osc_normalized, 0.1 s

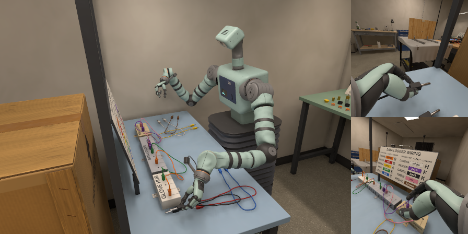R 441 -243 1058, 1 64 -77, 95 25 21, 14, tips 13 21 105, 13 58 105, 6 36 63. L 570 540 884, 74 -2 -67, -2 -100 1, 3, tips 13 -28 104, 14 -50 105, 5 -38 53. Base. Camera 760 1171 1535, -25 -88 -40, -95 29 -5

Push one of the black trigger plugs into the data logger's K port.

[0.000, 0.000, 0.000, 0.000, 0.000, 0.000, 0.66, 0.000, 0.000, 0.000, 0.000, 0.000, 0.000, 0.000, 0.000, 0.000, -0.063, -0.007, 0.096, -0.016, 0.081, -0.158, 1.00, 0.000, 0.000, 0.000, 0.000, 0.000, 0.000, 0.000, 0.000, 0.000, 0.000, 0.000, 0.000]
